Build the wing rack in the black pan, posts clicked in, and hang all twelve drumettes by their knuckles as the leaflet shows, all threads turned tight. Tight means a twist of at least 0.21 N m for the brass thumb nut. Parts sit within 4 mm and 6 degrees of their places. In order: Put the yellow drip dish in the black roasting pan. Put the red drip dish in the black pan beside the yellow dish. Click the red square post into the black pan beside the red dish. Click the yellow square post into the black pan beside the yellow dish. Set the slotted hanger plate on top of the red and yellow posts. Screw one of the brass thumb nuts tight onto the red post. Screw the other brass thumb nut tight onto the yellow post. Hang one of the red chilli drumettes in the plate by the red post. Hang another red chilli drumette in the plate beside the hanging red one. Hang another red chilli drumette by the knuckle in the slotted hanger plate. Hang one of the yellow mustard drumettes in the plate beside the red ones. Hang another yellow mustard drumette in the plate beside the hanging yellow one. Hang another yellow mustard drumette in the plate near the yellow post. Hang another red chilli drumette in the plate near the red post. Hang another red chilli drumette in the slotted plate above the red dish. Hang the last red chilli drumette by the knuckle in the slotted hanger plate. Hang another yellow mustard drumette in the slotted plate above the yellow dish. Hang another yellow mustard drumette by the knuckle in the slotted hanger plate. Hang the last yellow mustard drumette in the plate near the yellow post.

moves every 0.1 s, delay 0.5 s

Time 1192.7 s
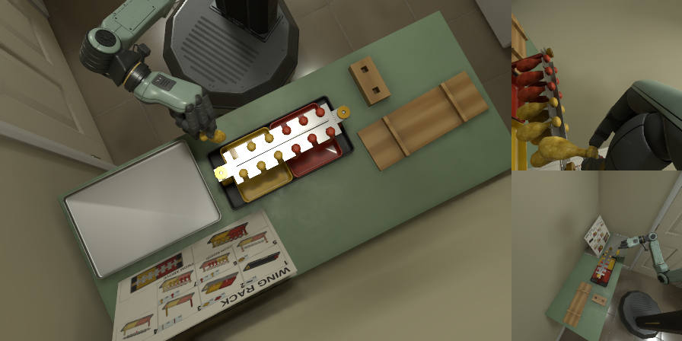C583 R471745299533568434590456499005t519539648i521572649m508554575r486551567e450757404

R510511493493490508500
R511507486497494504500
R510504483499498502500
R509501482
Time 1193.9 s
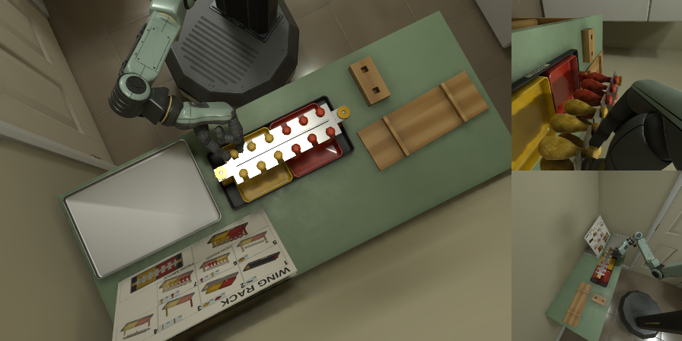C583 R486757290541560431586500551005t519539648i521572649m508554575r486551567e452753389

Rt500500499i500499500
Rt500499500i500501500
hold
Rt501500500i500501499
R499499501t500499500
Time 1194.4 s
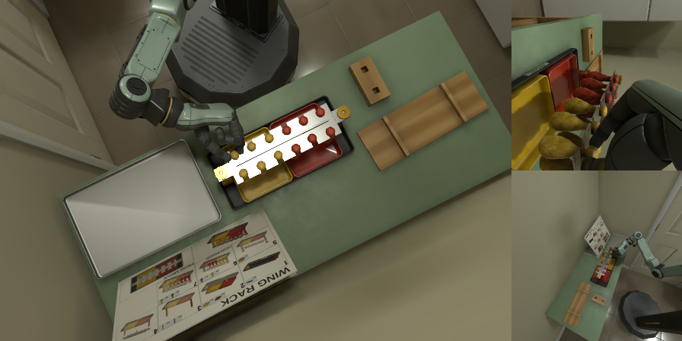C583 R486757290541560431586500551005t520539648i521572649m508554575r486552567e452753388

R497490504t500497500i499503500m500500502r500499502
R496480507i499504501m500499507r500498506
R496476508t499497501i499504501m500499509r500499506
R496479507m500500506r500499506
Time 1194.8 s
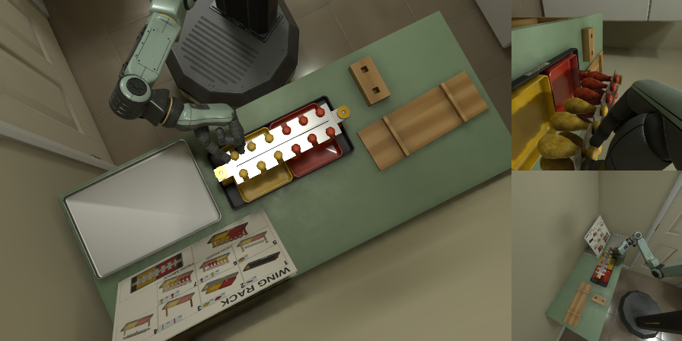C583 R486758290541560431586500551008t520537648i521575650m508554575r486552567e452753388

R497488504t500499500m500500503r500499506
R499496501m499500503r500498505
Rr500499504
Rm500500503
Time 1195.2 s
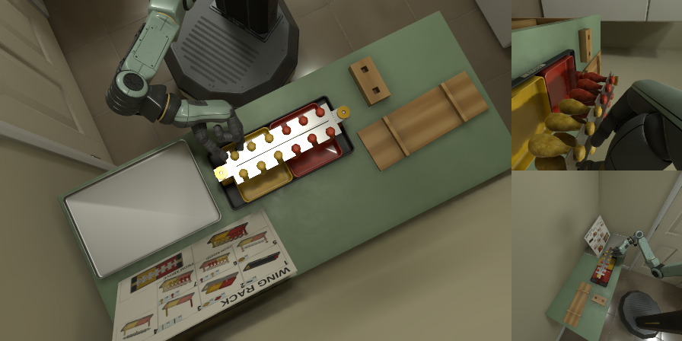C583 R485753291540560431586500550011t520535648i521577650m508553578r486551570e451753388

Rt500498500i500501500m500500503
R505497494499498502500t500495501i499505500
R512494486498496504500t500492501i499508500m500500502
R522491475496493507500t500490500i499510500
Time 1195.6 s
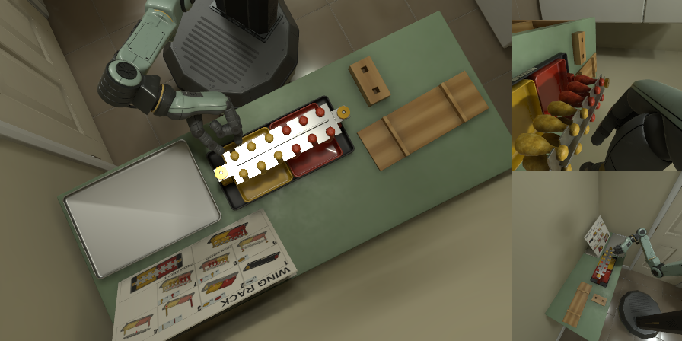C583 R483747293540560431586500550014t519533648i520579650m508552585r487549578e451752387

R530489467494491510500t500489500i500511500
R533486463493490511500t500491500i500508500
R533485464493490510500
R526488471494492508500
